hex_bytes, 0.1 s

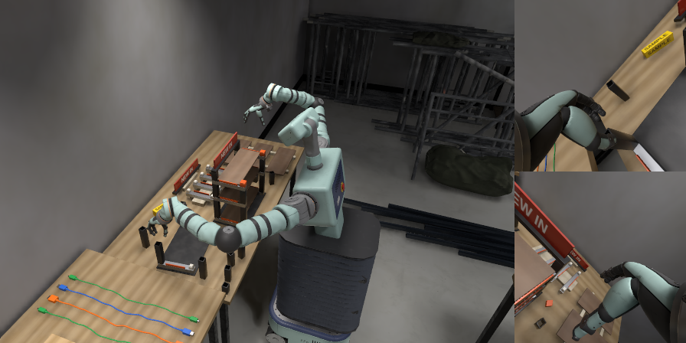R -3 947 1737, 0 100 0, -95 0 33, 81, tips 13 -10 103, 18 89 104, 3 90 105. L -395 1155 1145, 4 100 -3, 94 -5 -35, 34, tips 13 -16 105, 18 -63 106, 3 -63 106. Base. Camera 1336, 1 59 81, 100 -1 0

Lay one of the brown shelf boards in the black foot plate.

8008008008008008000008008008008008008008008008008FA7D57A479D7E09739FD80080080080080080080080F7FF800800800
